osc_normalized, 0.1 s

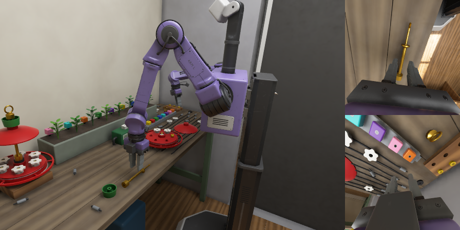R 407 -502 899, -19 -12 -97, 57 -82 -1, 31. L 355 331 860, 0 0 -100, -98 20 0, 28. Base. Camera -5 1071 1381, 26 -91 -33, -95 -30 5

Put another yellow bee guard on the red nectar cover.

[0.033, -0.134, -0.019, -0.011, 0.016, 0.000, 0.34, 0.000, 0.000, 0.000, 0.000, 0.000, 0.000, 0.41, 0.000, 0.000, 0.000]
